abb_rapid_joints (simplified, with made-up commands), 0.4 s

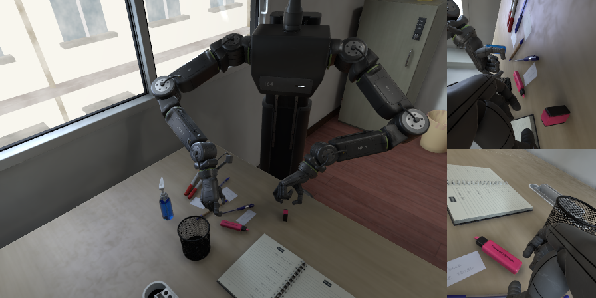R joints 62 49 -92 98 39 -32 75, 542 -141 43, -3 37 -93, 100 8 0, 21, tips 13 16 91, 14 63 91, 5 37 62, -8 33 55, -18 33 50. L joints 46 45 -76 112 30 -37 -20, 495 64 66, 61 5 -79, -8 100 0, 17, tips 14 -19 91, 14 -60 91, 5 -37 62, -8 -34 56, -18 -33 50. Torso joints 712. Camera 1175 62 774, -77 -23 -59, -26 96 -4
T_ROB_R: MoveAbsJ [61.8,49.3,-92.4,97.6,39.3,-32.2,74.6], v10, fine, tool0;
T_ROB_R: g_MoveTo 21.1;
T_ROB_R: Set_thumb [13.5,16.2,90.8];
T_ROB_R: Set_index [14.1,62.9,91.3];
T_ROB_R: Set_middle [5.2,36.9,62.0];
T_ROB_R: Set_ring [-8.1,33.1,54.7];
T_ROB_R: Set_little [-18.0,32.8,50.0];
T_ROB_L: MoveAbsJ [45.5,44.5,-76.2,111.9,29.8,-37.4,-19.8], v10, fine, tool0;
T_ROB_L: g_MoveTo 16.5;
T_ROB_L: Set_thumb [14.1,-19.2,90.7];
T_ROB_L: Set_index [13.9,-59.8,91.3];
T_ROB_L: Set_middle [4.8,-36.8,62.0];
T_ROB_L: Set_ring [-8.2,-33.8,55.7];
T_ROB_L: Set_little [-17.9,-32.7,50.0];
Set_torso [711.7];

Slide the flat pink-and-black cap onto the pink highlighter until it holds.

T_ROB_R: MoveAbsJ [57.9,49.9,-87.1,95.6,34.8,-34.1,84.1], v80, fine, tool0;
T_ROB_R: Set_thumb [13.4,16.3,90.8];
T_ROB_R: Set_index [14.1,63.0,91.2];
T_ROB_R: Set_middle [5.2,36.9,61.7];
T_ROB_R: Set_ring [-8.1,34.1,55.7];
T_ROB_R: Set_little [-17.5,32.9,49.6];
T_ROB_L: g_MoveTo 17.0;
T_ROB_L: Set_thumb [14.2,-18.4,90.6];
T_ROB_L: Set_index [13.7,-59.7,91.2];
T_ROB_L: Set_middle [4.8,-36.8,62.1];
T_ROB_L: Set_little [-17.7,-32.7,50.1];
